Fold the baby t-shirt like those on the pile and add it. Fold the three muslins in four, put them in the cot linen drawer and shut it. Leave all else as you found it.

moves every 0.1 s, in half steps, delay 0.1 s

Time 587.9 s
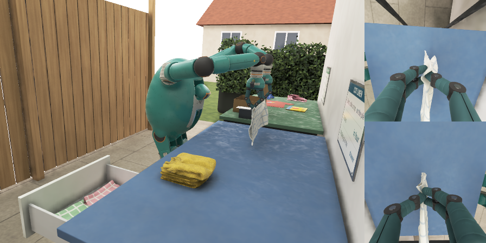C515 R593559565500600499410500543000t500494643i512502644m488503645e524510538 L629559641500600500590500457000t500507645i512497647m488498645e603483709

hold
hold
hold
hold
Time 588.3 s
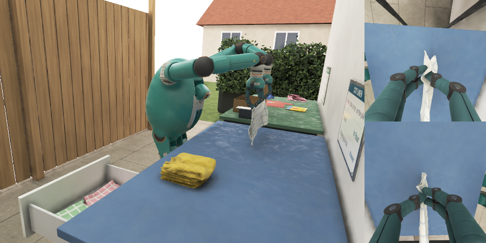C515 R592559565500600499410500543000t500494643i512502644m488503645e524510538 L629559641500600500590500457000t500507645i512497647m488498645e603483709

hold
hold
hold
hold
hold
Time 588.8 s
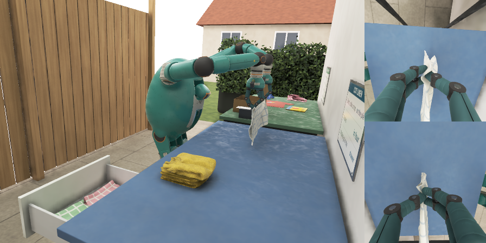C515 R592559565500600499410500543000t500494643i512502644m488503645e524510538 L629559641500600500590500457000t500507645i512497647m488498645e603483709

hold
R516502492 L516502492
R534504484 L536504483
R548510475 L549510477
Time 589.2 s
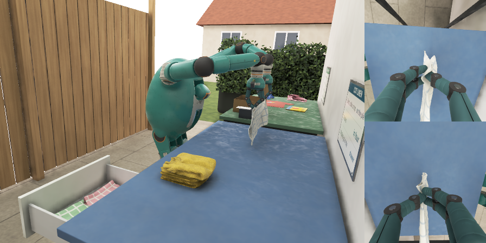C515 R595559564500600499410500543000t500494643i512502644m488503645e526511540 L631559640500600500590500457000t500507645i512497647m488498645e604485706

R550516474500498500500 L552514478
R536520483 L536518483
R518524492 L518522492e500512482
R499530498 L498528501
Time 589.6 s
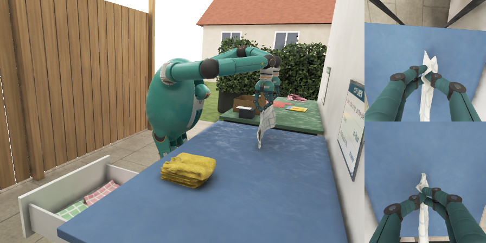C515 R603563560500600500410500543000t500494643i512502644m488503645e531513543 L640562636499600500590501457000t500507645i512497647m488498645e605489701

R485536505 L486536507
R478542510 L481542511
R476538511 L477538513
R473538513 L471540514
